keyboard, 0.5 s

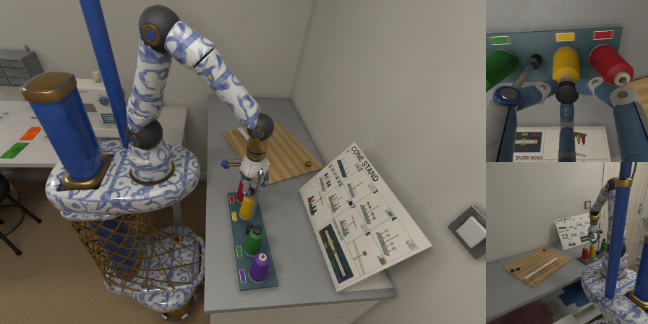R 82 595 544, 1 100 1, 41 -1 91, 24, tips 0 -20 146, 17 10 146, -17 10 146. Base. Camera 1603, 6 66 75, 100 -9 0

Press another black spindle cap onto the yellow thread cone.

> f4 s1 x15
